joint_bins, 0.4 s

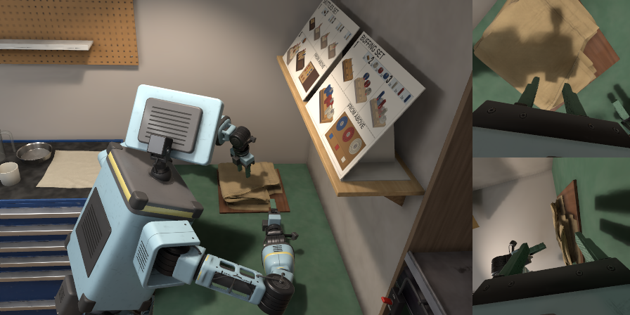R joints 100 42 -96 100 -117 -11 99, 580 -21 93, 45 89 -7, -3 -6 -100, 90. L joints 132 39 -97 98 88 -88 71, 568 211 146, 19 9 -98, 22 -97 -4, 46. Torso joints 376. Base. Camera -190 -1099 1241, 40 73 -56, 89 -45 4

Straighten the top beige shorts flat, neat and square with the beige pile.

128 128 128 128 128 128 128 208 130 96 120 110 127 124 97 107 128 128 128 128
